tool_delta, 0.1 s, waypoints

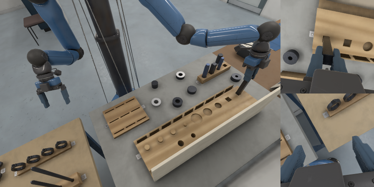R -474 555 404, 7 87 -49, -99 0 -15, 94. L 475 578 502, 8 99 -15, -88 0 -47, 20. Base. Camera 760, -9 79 61, 99 11 0

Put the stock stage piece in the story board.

R499501500500500500500 L497501512500500499480 B500500500
